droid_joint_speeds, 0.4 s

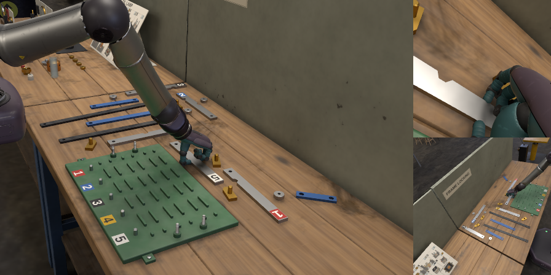R joints 41 70 35 94 40 -17 -80, 609 -98 -4, 0 0 -100, 100 0 0, 14, tips 17 26 107, 17 66 108, 6 44 67, -10 40 59, -21 40 54. Torso joints 769. Base. Camera -2 -1149 702, 47 76 -45, 86 -50 5

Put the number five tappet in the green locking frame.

[-0.01, -0.04, -0.01, 0.01, 0.03, 0.02, 0.00, 1.00, 0.000, 0.000, 0.000, 0.000, 0.000, 0.000, -0.002, 0.000, -0.004, 0.000, 0.002, -0.003, -0.001, 0.003, -0.005, 0.000, 0.000, 0.000, 0.000]
